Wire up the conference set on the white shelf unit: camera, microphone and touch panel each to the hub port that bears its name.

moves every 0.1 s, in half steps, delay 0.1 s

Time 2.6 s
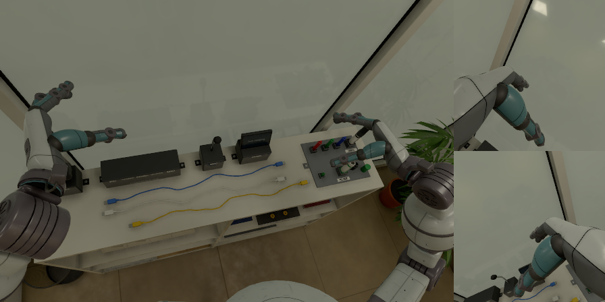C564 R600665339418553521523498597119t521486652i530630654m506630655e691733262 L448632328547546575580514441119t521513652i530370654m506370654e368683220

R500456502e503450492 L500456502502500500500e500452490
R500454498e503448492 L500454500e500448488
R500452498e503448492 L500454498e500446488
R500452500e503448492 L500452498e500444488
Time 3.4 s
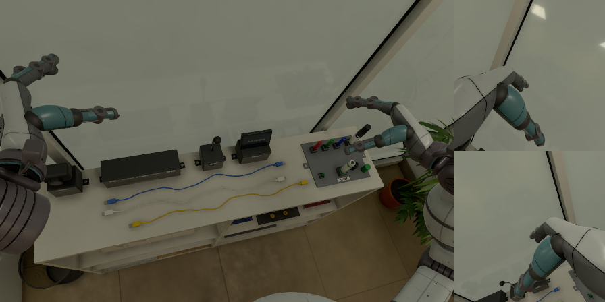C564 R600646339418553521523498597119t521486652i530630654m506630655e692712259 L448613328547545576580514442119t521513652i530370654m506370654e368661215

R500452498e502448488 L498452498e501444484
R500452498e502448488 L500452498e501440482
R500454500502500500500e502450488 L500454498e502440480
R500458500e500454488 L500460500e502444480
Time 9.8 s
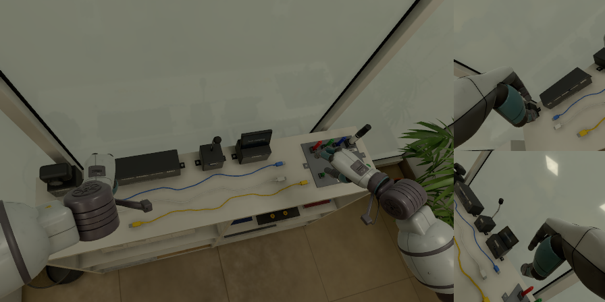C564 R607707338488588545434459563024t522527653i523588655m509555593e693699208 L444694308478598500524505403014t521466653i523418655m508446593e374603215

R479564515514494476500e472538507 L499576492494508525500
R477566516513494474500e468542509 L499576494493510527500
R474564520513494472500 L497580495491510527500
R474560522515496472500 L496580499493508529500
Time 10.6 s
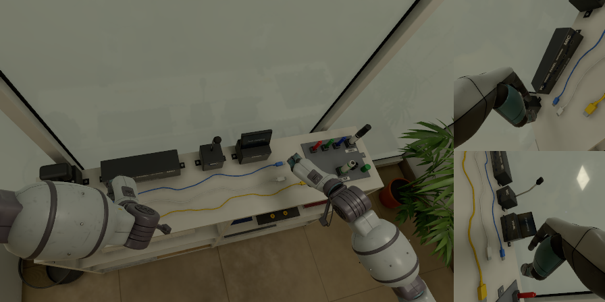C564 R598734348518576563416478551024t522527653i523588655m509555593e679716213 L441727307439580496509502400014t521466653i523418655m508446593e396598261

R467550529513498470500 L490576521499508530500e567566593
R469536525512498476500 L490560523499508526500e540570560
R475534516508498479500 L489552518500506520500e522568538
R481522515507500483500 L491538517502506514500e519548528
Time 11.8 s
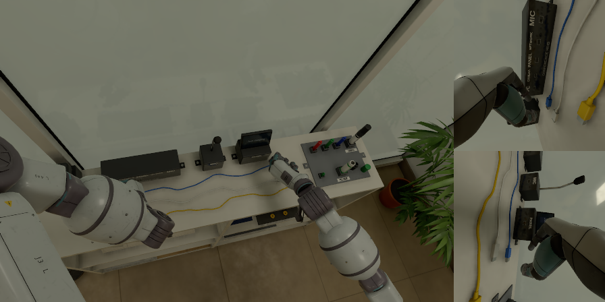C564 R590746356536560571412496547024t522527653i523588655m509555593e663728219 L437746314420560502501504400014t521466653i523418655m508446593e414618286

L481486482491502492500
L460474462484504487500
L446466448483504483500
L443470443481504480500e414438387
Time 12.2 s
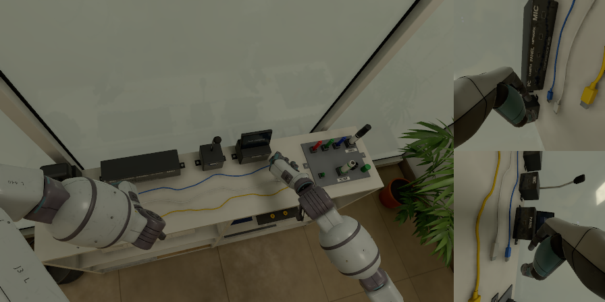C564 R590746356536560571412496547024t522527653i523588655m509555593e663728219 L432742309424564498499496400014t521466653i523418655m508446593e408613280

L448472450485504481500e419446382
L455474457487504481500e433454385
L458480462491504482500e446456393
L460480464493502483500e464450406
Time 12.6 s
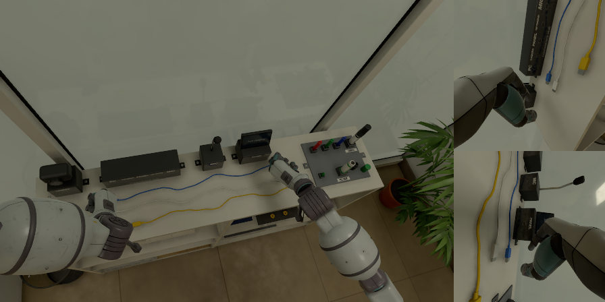C564 R590746356536560571412496547024t522527653i523588655m509555593e663728219 L421737299433574494494486401014t521466653i523418655m508446593e391602256

L458482464495502483500e475452414
Re498498498 L459484466499502484500e477458413
L460486471503500482500e479464413
L464500471509498481500e478486419
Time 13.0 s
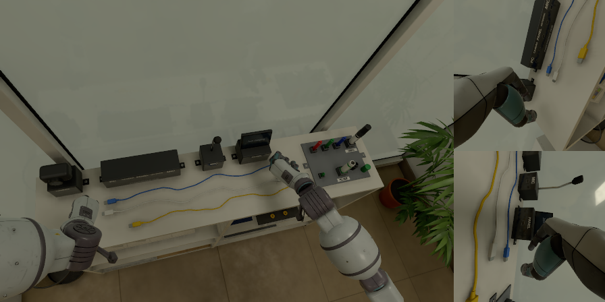C564 R590745356536560572412496547024t522527653i523588655m509555593e663728219 L413734291443582494490486402014t521466653i523418655m508446593e384592235

L474502485517498483500e473504422
L498518502524496490500
L516524523529494499500
L529530532523492506500
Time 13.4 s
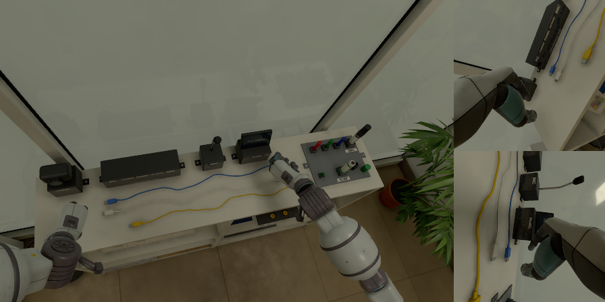C564 R590745356536560572412496547024t522527653i523588655m509555593e663728219 L410736290451587504491500400014t521466653i523418655m508446593e378594220

L534522537516494511500
L531514530510496512500
L521508520506498509500
L514506513505498507500e489626437
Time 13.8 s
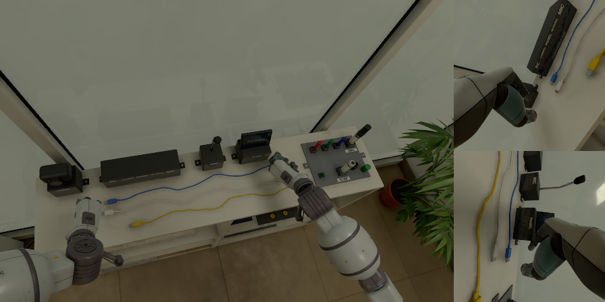C564 R590746356536560571412496547024t522527653i523588655m509555593e663728219 L416740297445583511495510401014t521466653i523418655m508446593e369624212

L514506515503498507500e497644424
L516508515503498507500e512662423
L519504520503498509500e528670432
L526510523502498513500e544672457
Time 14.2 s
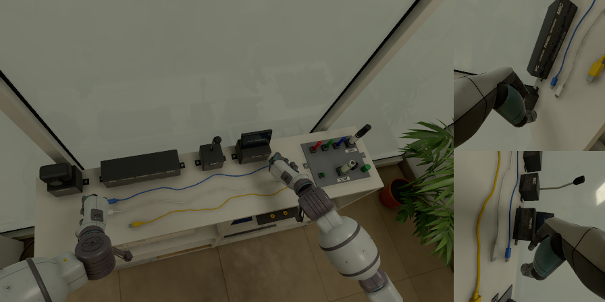C564 R590745356536560571412496547024t522527653i523588655m509555593e663728219 L419742299441580511497511401014t521466653i523418655m508446593e369654197

L533510530501498514500e554658491
L542512536499496518500e559644523
L548514539496496522500
L548510541496496524500
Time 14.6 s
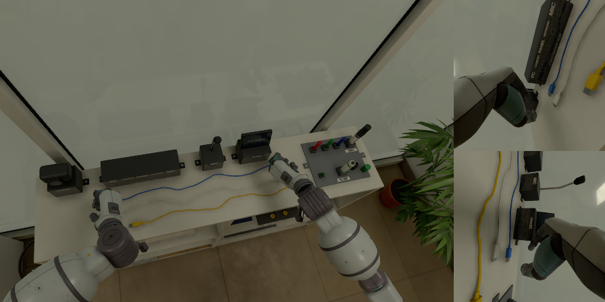C564 R590746356536560571412496547024t522527653i523588655m509555593e663729219 L426744306432573508498510400014t521466653i523418655m508446593e379688193

L544512536494496521500
L537508531495496517500
L532506524493496515500
L522504516496498511500
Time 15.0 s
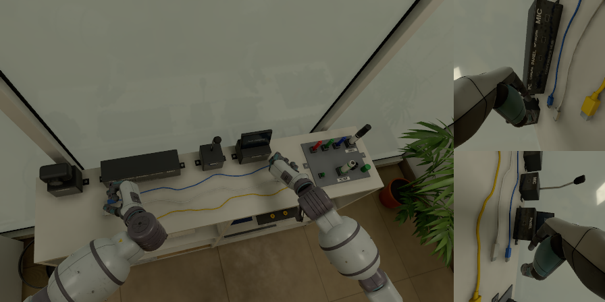C564 R590746356536560571412496548024t522527653i523588655m509555593e663728219 L435745313422563503500505400014t521466653i523418655m508446593e393709205

hold
hold
hold
hold
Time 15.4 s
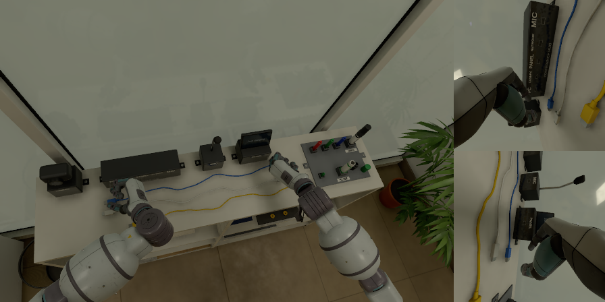C564 R590746356536560571412496547024t522527653i523588655m509555593e663728219 L437746314420560502501504400014t521466653i523418655m508446593e397713209

hold
R502502502
R503516507 L498508502
R506530511500502500500 L495516503
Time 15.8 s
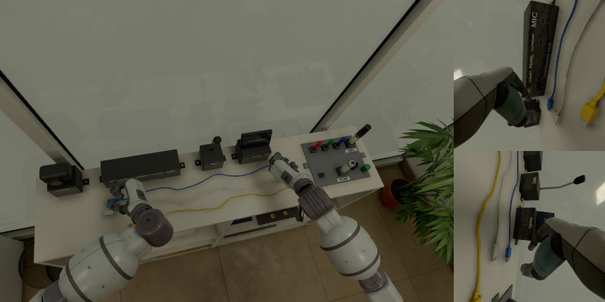C564 R590746356536560571412496547024t522527653i523588655m509555593e663728219 L437746314420560502500504400014t521466653i523418655m508446593e397713209

R509542516500504500500 L493522503
R511548518500504500500 L491524505500498500500
R508554514500504500500 L491526505
R503554507500506500500 L491528505
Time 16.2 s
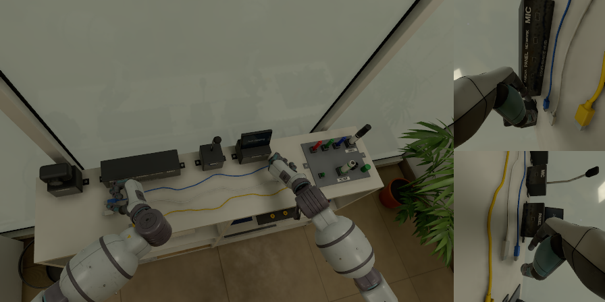C564 R592755359538560570413497550024t522527653i523588655m509555593e661730219 L435750315420560501501504400014t521466653i523418655m508446593e397714208

R498534498500512498500 L491530503
R495512493502520498500 L493532503e500500498
R493500493502524500500 L496534501
R494500491500524500500 L498534500500498500500
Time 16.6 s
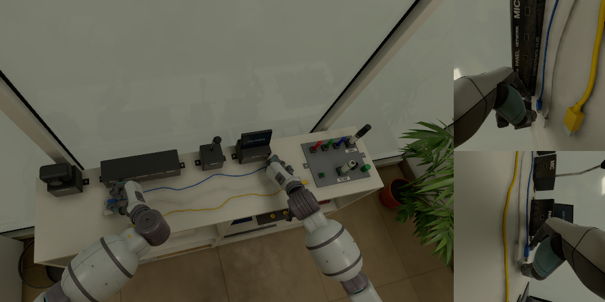C564 R592761359545560566419496558024t521527653i523588655m509555593e652737215 L434757316420560501502504400014t521466653i523418655m508446593e398715207

R495498493500524500500 L502524498500494500500
R493500493500524500500 L503510496500490500500
R493500493500524500500 L503504496500488498500
R493498493500524498500 L503502496500486500500t502501501
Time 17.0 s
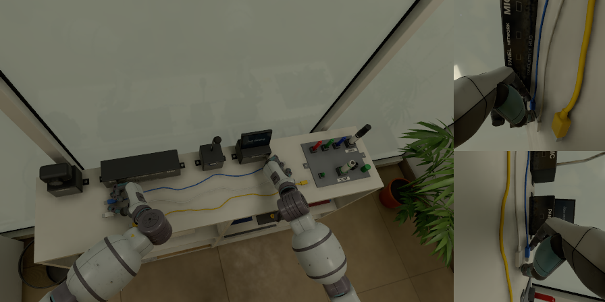C564 R592761357555560558430496571024t521527653i523588655m509555593e639744213 L434761315420560497507503400013t520466653i523418655m508446593e401717207

R493498493500524498500 L503500496500488500500t502501501
R495500493500524500500 L503500496500488500500
R495498493500524500500 L502498498500490500500t501500500
R495500493500524500500 L502500498500490500500t499500500
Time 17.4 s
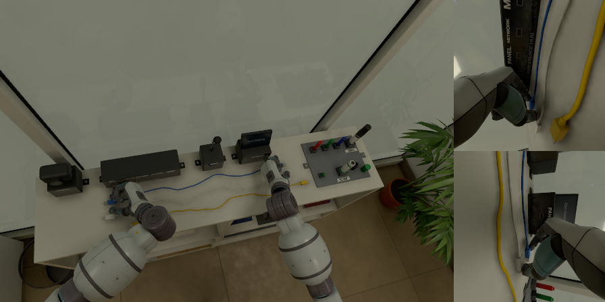C564 R591761355564560547443496582024t521527653i523588655m509555593e626749211 L434761314421560490516503401014t522466654i523418655m508446593e404721209

R495500495500524498500 L502500498500490500500
R495500493500524498500e461506513 L502502498500492500500
R495500493500522500500e490498525 L502500498500494500500
R495500495500520500500e505492529 L500500498500494500500
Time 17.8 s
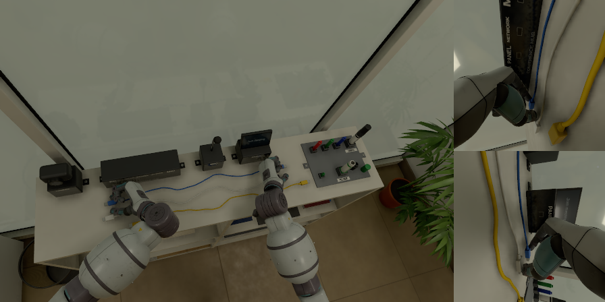C564 R590761353572560536458497591024t521527653i523588655m509555593e615751212 L435761313422560485522503402014t521466654i523418655m508446593e408724210

R497500495500518500500e501492527 L500498498500494502500
R497500495500516500500e498494522 L500500498500494502500
R497502495500512500500e499496518 L502502498500496500500
R498500498500510500500e501496516 L502502500500496500500
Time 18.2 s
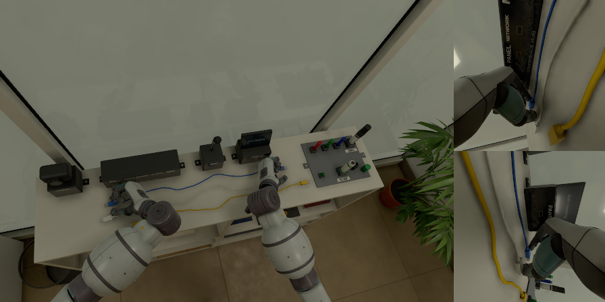C564 R590761351575560527469496595024t521527653i523588655m509555593e615750217 L435761313422560481526504403014t521467654i523418655m508446593e409725211

R500502500500508500500e500498512 L500502500
R500504500 L500504500
R498506500500502500500 Lt501500500
hold
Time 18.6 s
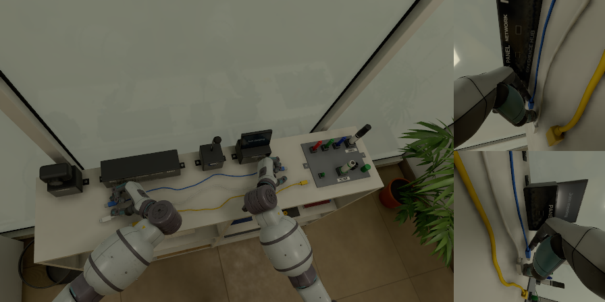C564 R590762351577560523474496596023t520527653i523588655m509555593e615750220 L435762313422560480527503404014t520466653i523418655m508446593e410726211

hold
R500502500t504500501
Lt503500500
Rt505499501
R500502498500502500500t504502500i500498500 L500502500500498498500t502497500i500502500
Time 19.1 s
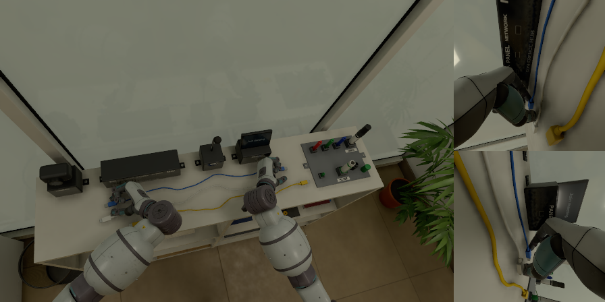C564 R590762351577560523474497597023t519528653i523588655m509555593e615750220 L435762312422560480527503404014t520466653i523418655m508446593e410726211

R501502494500516500500t502506500i500494500e491496515 L502502498500490498500t501494500i500505500
R500502490500528500500t502506500e487494530 L503500496500484500500i501505500
R499500494500522500500t502505500i500494500e490494525 L502502500500486500500t501495500i501506500
Rt502504500i501494500 Lt501495500i501506500
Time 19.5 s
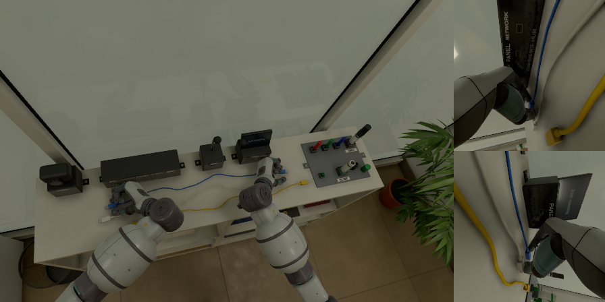C564 R590762349579560513486497599015t519534653i523583655m509555593e614749223 L436761312424560475534503406006t521461653i523422655m508446593e413727213

R500500498t502504500i501494500 L500502498i501506500
Rt502504500i501494500 Lt501496500i501507500
Rt501505500i501493500 Lt501497499i501506498
Rt501505500i501493500 Lt501488496i502515495m500500497
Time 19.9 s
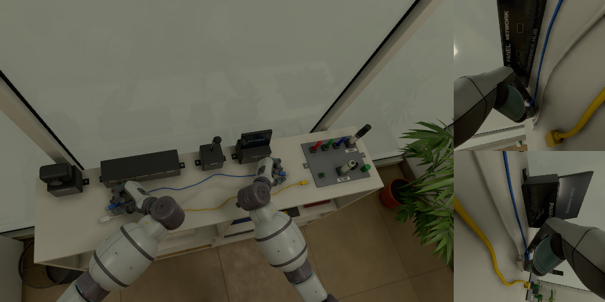C564 R590762348579560512488497599008t521538653i523577655m509555593e613749224 L436761312425560473536504407002t521458654i524425656m508446593e414728213

Rt501505500i501493500 Lt502479492i504522491m500501496
Rt500505500i501492499 Lt502477492i504524491
Rt500504499i501492498 Lt503478492i504525490m500500496
Rt502513495i503484494m500500497 L500502500m500500496
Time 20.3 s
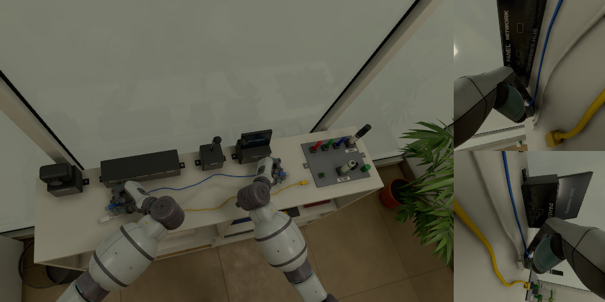C564 R590761349579560512488496599002t521541654i524573656m509555593e613749224 L436761312425560473536504407000t520456653i524427655m508446589e414728213

R500494498500496500500t503521492i504477490m500499496 L500494498498504500500m500500496
R501484496500490500500t503524491i504476490 L503484496500510500500m500500496
R501470494500484500500t503521493i503480492m500500496 L503470494500516500500t504481493i504521492m500500496
R499462492500480500500t503514496i502488496m500500496e522500481 L503462492500520500500t503488496i502515495m500500496
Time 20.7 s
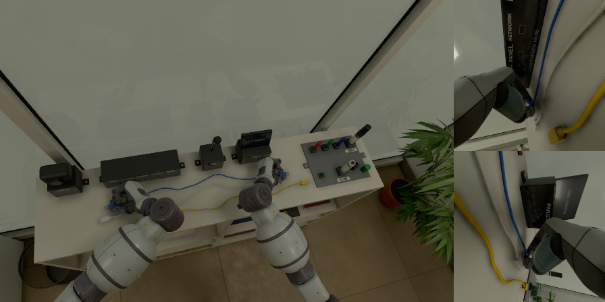C564 R590759348579560516483496599000t520542653i524570655m509554589e615749224 L436759312423560477531504405000t520456653i524427655m508446584e412727213

R492460488500476502500t504511497i502491497m500500496e524502478 L509460494500524500500t503491498i502512497m501500496
R484462485500472500500m500500496e536498480 L516462493500528500500m500499497e457462488
R475468483500468500500t503512497i502489497m500500496 L525468496500534500500
R463474481500464500500t503515496i502486496m500500496 L535472500500536500500t502486496i502513495m500498499
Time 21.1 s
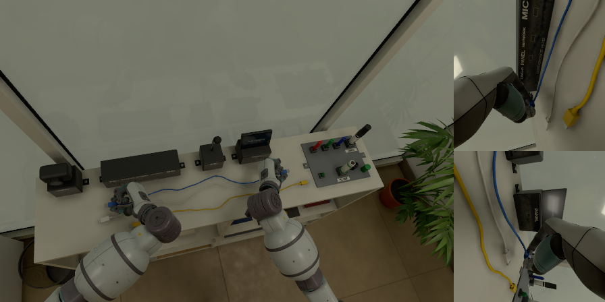C564 R587751346574560530465496594001t521541653i525571655m509554584e621748220 L438751311420560492513503401001t521457653i524427656m509445579e404721210

R457480478498462500500t503517495i502484494m500500496 L539478499498536500500t503484495i503515494m500499499
R457480478500462500500t504519494i503481493m500501497 L539478499500536500500t503481494i503517494
R457478480500462500500t504521493i503479492 L538478501500538500500t503479493i503519493
R455480480500462502500t504524492i503478491m500501499 L538480501500538498500t504477492i503522492
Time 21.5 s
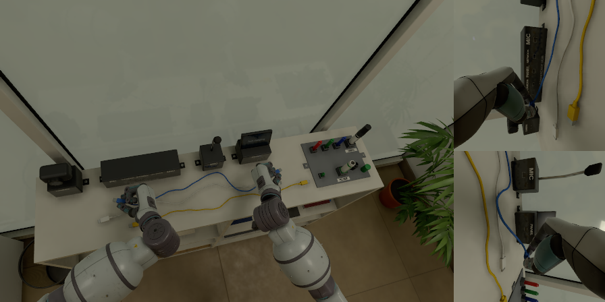C564 R578746343564560549441497581001t521542653i525571655m509555579e631746217 L447746312421560513486503401001t521457653i525428655m509444579e397714208

R454480482500462502500 L538480501500538498500t504477492i503523491
R456480482498462500500i504478491 L536480500500538500500i504523491e460448497
R456482482498462500500t505523492 L536482502500538500500
R454488484500462502500 L537486507500538498500
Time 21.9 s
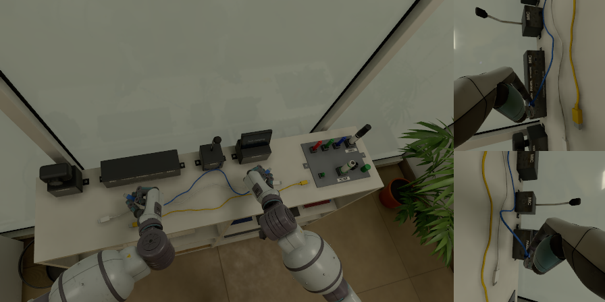C564 R567741340548560564421497561001t520542653i524571655m509555579e641742218 L455741313427559535459503409000t520457653i524428655m509444578e390705206

R454490486500462502500 L539490507498538498500
R451494487500462502500 L539492509500538500500
R451500489498462502500 L539498511500538500500
R449504491498460502500 L538504515500538498500
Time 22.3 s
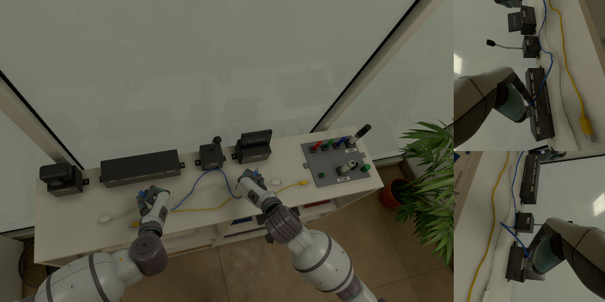C564 R556740337529560575408497538001t520542653i524571655m509555579e650736221 L464739315439560553436503423000t521456653i525428655m509444578e384696206

R446508495500460500500 L540508517500538498500
R446512497500462500500 L539510519500540498500t505477492
R444514496498462502500 L539514519498540498500
R443514498498462502500 L539514521498538498500
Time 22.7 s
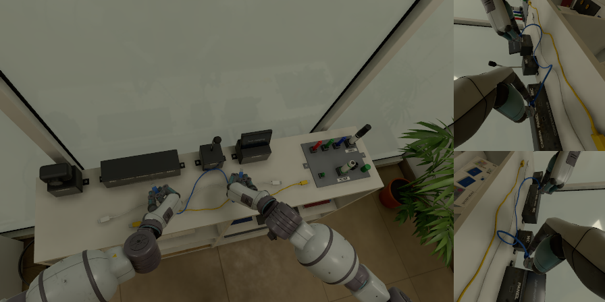C564 R544741336507560580401497511001t520542653i524571655m509555579e657729229 L473741319456560567417503444000t521456653i525428655m509444578e381689207

R447516499498464502500t506524491 L537514521500534498500
R453514500498468502500 L533512520500532498500
R464510500500472502500 L525510517500528500500
R469508501500478500500 L522508514500522500500
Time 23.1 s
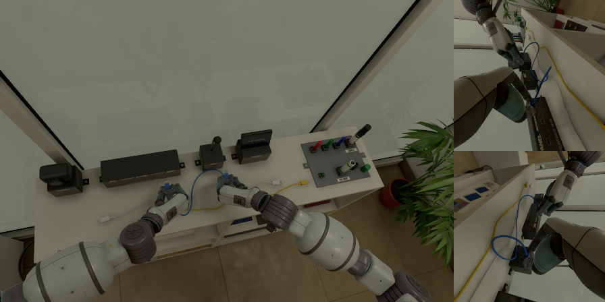C564 R532744335488560579401497487000t521542653i524571655m509555579e661721240 L482743324474560575406503465000t521456653i525428655m509444578e380686211

R476508500498482500500 L516506511500516500500t505479492i502520492
R482506501498488500500t505520493i503481492 L511504508498512498500t505482494i502518494
Rt506522493i504479492 L503502505t505489497i501511497
R496502499500496502500t505516495i502485495 Lt504489497i501510497
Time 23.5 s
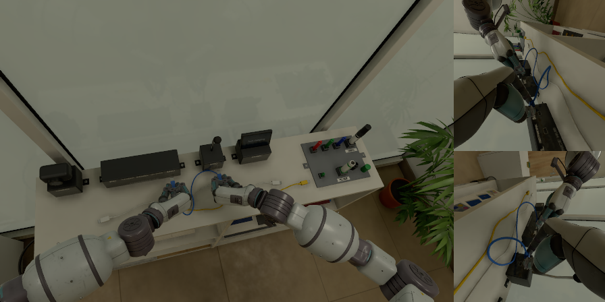C564 R527745335480560577403497476001t521542653i524571655m509555579e662715247 L485745326482560578403503475000t522456653i524427655m509444578e379684214

Rt504511497i501490497 L502500500500502500500
R500500500 Lt502489497
L500500500
Rt503511497
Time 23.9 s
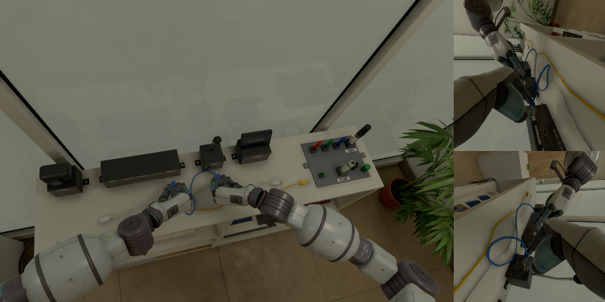C564 R527745335478560577403496475001t522542653i524572655m509555579e662714248 L485745326483561578403503476001t523457653i524427656m509444578e379684214

hold
hold
R499510506500498500500 L499510504500502500500
R498522510500496500500 L497522508500506502500
R500526514500494502500 L494530509500508502500
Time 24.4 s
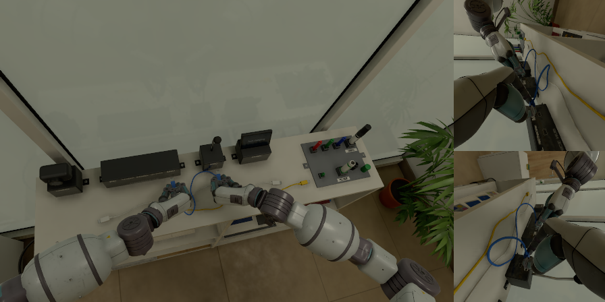C564 R527746335478560577403496475001t522542653i524572655m509555579e662714249 L485745326483561578403503477001t523457653i524427655m509444578e379684214

R498526514502492502500 L494530511502510502500
R498524514502492502500 L494526509500508500500
R498520514 L494520511500506500500t501489496i502511496
R497510516 L496512513500504500500
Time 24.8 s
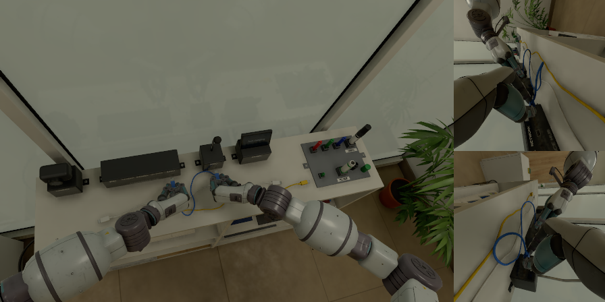C564 R526752338473559576405495470001t522542653i524572655m509555579e663711252 L484751328488560579401502483001t523457653i524427655m509444578e380684215

R496506513500498500500 L496508513
R496500511 L496502511
R498500510 L497502508
L499500504
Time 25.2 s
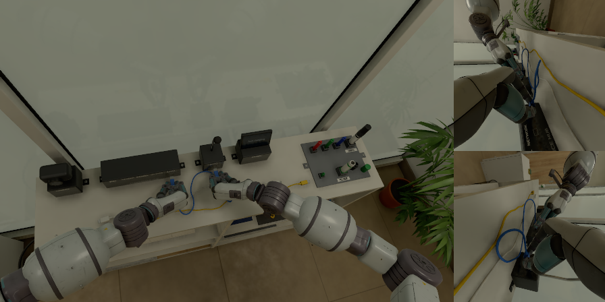C564 R525753341472559576405495468001t522542653i524572655m509555579e662709255 L483753331489560579401502485001t523457653i524427655m509444578e380684217

hold
hold
hold
R498500502502498500500 L502500502502498502500
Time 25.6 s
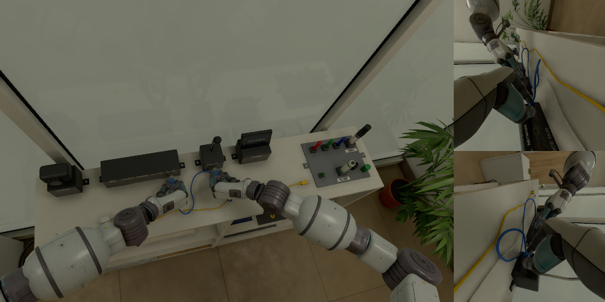C564 R525753341472559576405495468001t522542653i524572655m509555579e662709255 L483753331489560579401502485001t523457653i524427655m509444578e380684217

R497502506504498503500 L501500506502496502500
R497502508 L501500508502496500500
R497500508 L499500508
R497498508 L499500508
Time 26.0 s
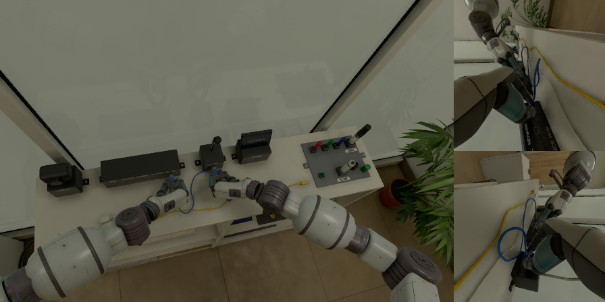C564 R525753342470558576406495467001t522542653i524572655m509555579e662708256 L483753332487559579402501482001t523457653i524427655m509444578e381685217

R499500508 L499500508t500489497
R499502508 L499502506
L499500506
R499502506t501513496i502487496 L499500504
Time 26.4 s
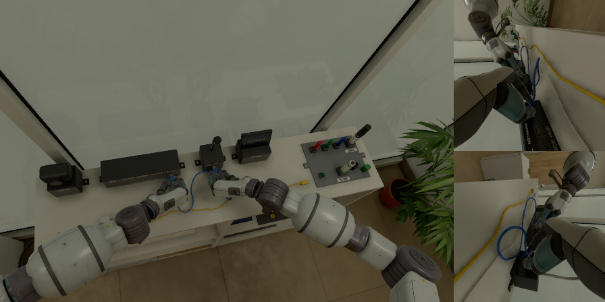C564 R524753343470558576406495467001t522542653i524572655m509555579e661708257 L483753334487559580402501483001t522457653i524427655m509444578e381686218

Rt502516495i503485495 Lt501488497i501512497
Rt502518494i503482494 L499502504t502485496i502514496
Rt502520493i503480492 Lt501488497i502512497
Rt502522492i503478491 Lt501485496i502514495
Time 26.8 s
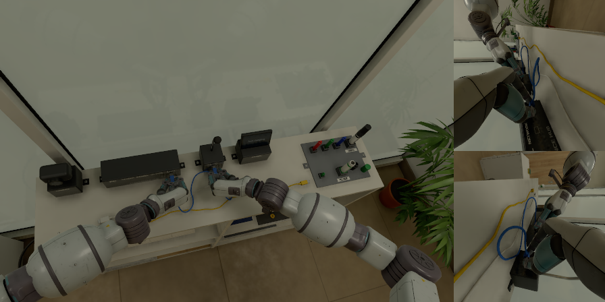C564 R524753344470558576406495467001t522542653i524572655m509555579e661708257 L483753334487559580402502483001t522457653i524427655m509444578e381686218

Rt503523492i504477491 Lt502483495i503517494
Rt504527490i505474489 Lt502478492i504522491
R499502506t504532486i506468485 L499502506t504468487i506531486m500500501
R499502508t505533486 L499502508t504466485i506533484
